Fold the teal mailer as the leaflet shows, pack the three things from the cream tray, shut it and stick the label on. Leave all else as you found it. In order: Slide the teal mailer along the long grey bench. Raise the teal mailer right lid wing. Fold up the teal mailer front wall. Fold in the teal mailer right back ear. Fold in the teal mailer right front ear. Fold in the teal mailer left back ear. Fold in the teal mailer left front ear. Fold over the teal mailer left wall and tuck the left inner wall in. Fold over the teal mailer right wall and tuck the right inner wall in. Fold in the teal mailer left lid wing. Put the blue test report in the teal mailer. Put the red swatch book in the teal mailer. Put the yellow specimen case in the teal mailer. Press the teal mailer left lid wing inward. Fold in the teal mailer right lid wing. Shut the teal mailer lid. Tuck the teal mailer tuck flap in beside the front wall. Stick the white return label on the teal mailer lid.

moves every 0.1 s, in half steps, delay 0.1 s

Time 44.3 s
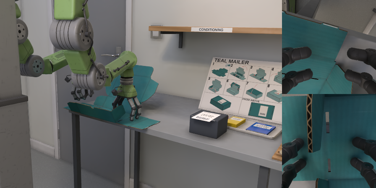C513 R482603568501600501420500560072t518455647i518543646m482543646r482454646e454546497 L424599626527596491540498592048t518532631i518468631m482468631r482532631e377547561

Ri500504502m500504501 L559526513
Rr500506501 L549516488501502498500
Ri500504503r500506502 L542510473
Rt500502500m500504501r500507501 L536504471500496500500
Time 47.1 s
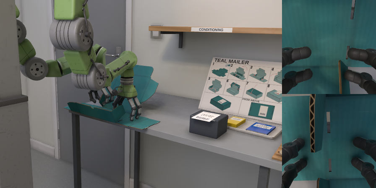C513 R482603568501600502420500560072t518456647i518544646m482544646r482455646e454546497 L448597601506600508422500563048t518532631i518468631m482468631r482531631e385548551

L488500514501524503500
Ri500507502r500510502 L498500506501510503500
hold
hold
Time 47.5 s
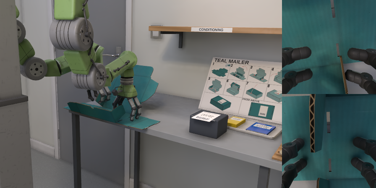C513 R482603568501600502420500560073t518455646i518544646m482544646r482455646e453546496 L446596603506600507431499573048t518532631i518468631m482468631r482532631e384548551

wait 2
L504504505
Rr500510501 L507506507
L507506507
hold
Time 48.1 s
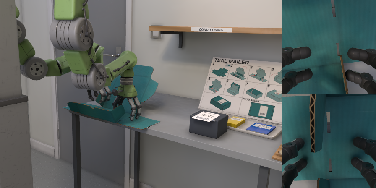C513 R483603568501600502420500560073t518455646i518544646m482544646r482455647e453546496 L446597603505600507431498573048t518532631i518468631m482468631r482532631e384548551

hold
L502504504500502500500
L494502508502516501500
L485494512501530503500
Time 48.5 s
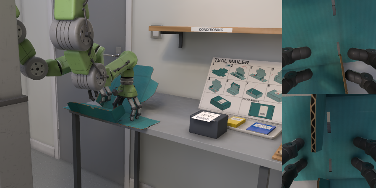C513 R483603568501600502420499560073t518455646i518544646m482544646r482455646e453546496 L446597603506600507432498574048t518532631i518468631m482468631r482532631e384548552

Rt500501500r500511501 L482468512501530503500
Rr500511502 L484446506
Ri500507503 L481444497499486502500
L473456489496456502500
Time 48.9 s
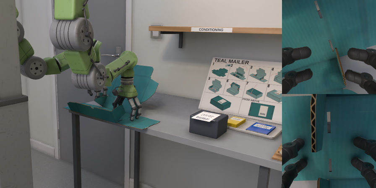C513 R483603568501600502420499560073t518456646i518545646m482544646r482455646e454546496 L442589604506600508444497583048t518532631i518468631m482468631r482532631e383547552

L464478485492430502500
Ri500507502 L460494485492414502500
L458504484492406502500
L459504482492406502500
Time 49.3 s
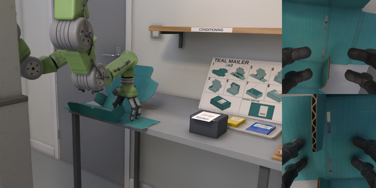C513 R483603568500600502420499560072t518456646i518544647m482544646r482455647e454546497 L434584600502600505411500545048t518532631i518468631m482468631r482532631e380547549

Ri500507501 L459504482492406502500
L456506483493408500500
Rr500511501e497508493 L454514476494408501500e462498467
L450522471496410499500e458502459
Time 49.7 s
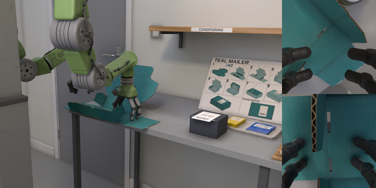C513 R483603568500600502420499560072t518456646i518545647m482544646r482456647e454546496 L425584596501600502402501480048t518532631i518468631m482468631r482532631e375549545

Re498500496 L454530471497420501500e457510456
L464538475499434502500e464514461
L480548487499460502500
L494558498
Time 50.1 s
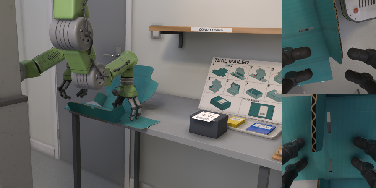C513 R483603568501600502420499560072t518456646i518545647m482544646r482456647e454546497 L416591589500600500425500433048t518532631i518468631m482468631r482532631e366550537

L504562505500498500500
L507556507500504500500
L518528520500518500500
Rr500510501 L534494532500538500500
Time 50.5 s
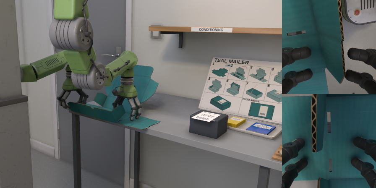C513 R483603568501600502420499560072t518456646i518545647m482544646r482456647e454546496 L416602589500600500426500433048t518532631i518468631m482468631r482532631e364552534

L543478529500558500500
L547478520500572500500
L547484510500578500500
L545488501500578500500
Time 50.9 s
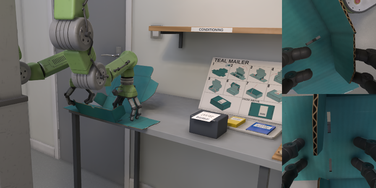C513 R483603568500600502420499560072t518456646i518545647m482544646r482456646e454546496 L424598594500600501405500470048t518532631i518468631m482468631r482533631e370551540

Ri500506501 L544494491500578500500
L543500486499578502500
L542504480499578502500
Rt500499500 L543510476497574501500
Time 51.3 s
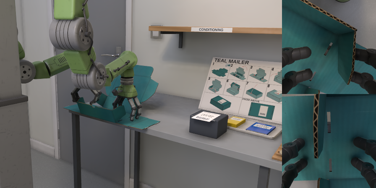C513 R483603568501600502420500560073t518456646i518545646m482544646r482456646e453546496 L432596591500600501403500525049t518533631i518468631m482468631r482533631e374550543

L551518471498560499500
L559520470498540499500
Ri500506502 L551520464500520500500t500498500
L536518461500506500500
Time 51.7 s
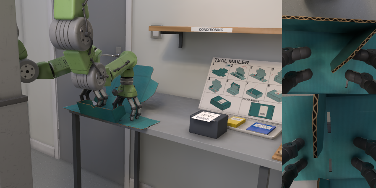C513 R483603568501600502420500560073t518456646i518545646m482544646r482455646e453546496 L442599584500600500419500559050t518533631i518468631m482468631r482532631e378549544

L522516464
L512514475
Rm500501500 L505510486
L499504502
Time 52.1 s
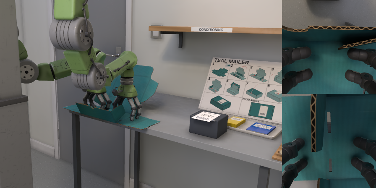C513 R483603568501600502420500560073t518456646i518545646m482544646r482456646e453546496 L446602577500600501420499560048t518532631i518468631m482468631r482532631e379550543

L492494530t500499499
L480486554
Rm500500501 L465482556500498500500
Rm500499500 L454484544500492500500t500501500
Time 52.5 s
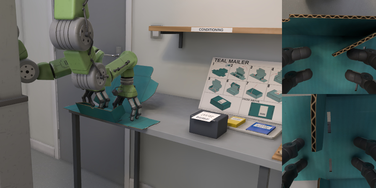C513 R483603568501600502420500560073t518456646i518545646m482545646r482456646e453546496 L443600583500600500420500560047t518531631i518468631m482468631r482532631e379549544

L462488532500480500500
Ri500505502 L474492524499468502500t500501501
L484496520499460502500
L485498519499460502500
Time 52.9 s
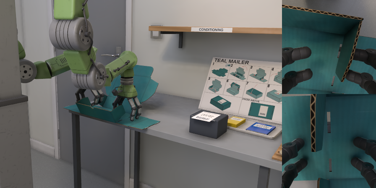C513 R483603568501600502420499560073t518455646i518545646m482544646r482455646e453546496 L435597589501600500411500546048t518532631i518468631m482468631r482532631e376549544

L489500517500470500500
Ri500505502 L492500512500480500500
Ri500505503
hold
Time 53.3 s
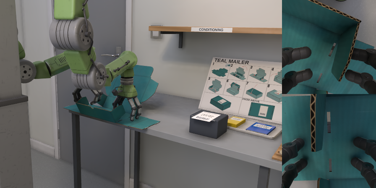C513 R483603568501600502420500560073t518455646i518545646m482544646r482455646e453546496 L433596591501600500404501527048t518532631i518468631m482468631r482532631e375550544

hold
hold
L502458511
L498422518500502500500
